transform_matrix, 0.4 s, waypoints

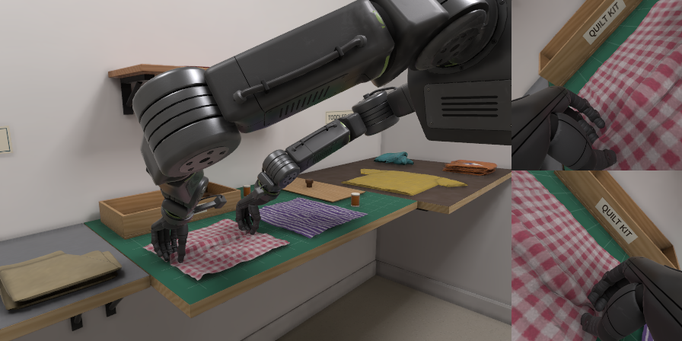R 544 99 11, 1 0 -100, 99 12 1, 11, tips 13 25 102, 17 49 104, 4 48 104, -10 48 103, -23 50 92. L 542 311 12, 1 0 -100, -99 11 -1, 20, tips 12 -17 104, 18 -57 105, 3 -41 105, -11 -38 102, -24 -40 91. Base. Camera -119 656 336, 73 -65 -19, -67 -75 -2
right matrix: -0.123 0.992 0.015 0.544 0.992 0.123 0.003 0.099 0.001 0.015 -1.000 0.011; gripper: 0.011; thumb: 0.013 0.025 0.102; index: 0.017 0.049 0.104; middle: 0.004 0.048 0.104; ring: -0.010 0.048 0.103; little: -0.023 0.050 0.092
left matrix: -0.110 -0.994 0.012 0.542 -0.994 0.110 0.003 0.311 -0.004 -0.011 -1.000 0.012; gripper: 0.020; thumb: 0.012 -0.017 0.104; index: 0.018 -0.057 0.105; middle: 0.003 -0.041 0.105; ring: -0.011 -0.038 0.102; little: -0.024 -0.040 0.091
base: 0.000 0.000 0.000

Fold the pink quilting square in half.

right matrix: -0.122 0.992 0.015 0.545 0.993 0.122 0.003 0.099 0.001 0.016 -1.000 0.009; gripper: 0.000; thumb: 0.014 0.040 0.098; index: 0.017 0.040 0.102; middle: 0.003 0.039 0.102; ring: -0.010 0.043 0.102; little: -0.023 0.043 0.092
left matrix: -0.109 -0.994 0.012 0.542 -0.994 0.109 0.003 0.312 -0.004 -0.012 -1.000 0.009; gripper: 0.000; thumb: 0.014 -0.044 0.097; index: 0.017 -0.044 0.102; middle: 0.004 -0.036 0.102; ring: -0.011 -0.043 0.102; little: -0.024 -0.045 0.091
